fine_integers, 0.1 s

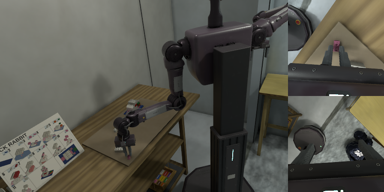R 369 -491 299, 0 0 -100, 0 -100 0, 110. L -41 571 43, 0 1 -100, 16 99 0, 15. Base. Camera -957 487 864, 89 -6 -46, -15 -98 -15
36862,-49080,29887,-31394,26,32,11000,-4101,57054,4257,-2534,-31294,-77,1512,0,0,0

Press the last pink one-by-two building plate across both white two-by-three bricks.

36850,-49060,29900,-31384,27,31,11000,-4071,57142,3203,-2672,-31263,-107,1512,5,1,-2
